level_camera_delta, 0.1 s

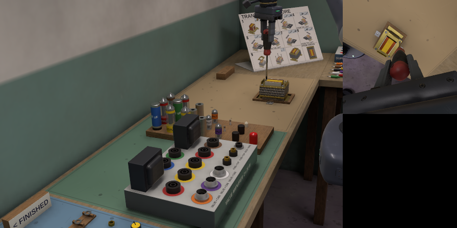R 353 295 1479, 1 100 1, -41 0 91, 32. Base. Camera 1329, -2 37 93, 100 7 0

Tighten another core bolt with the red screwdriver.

R500502501500559501491 B500500500
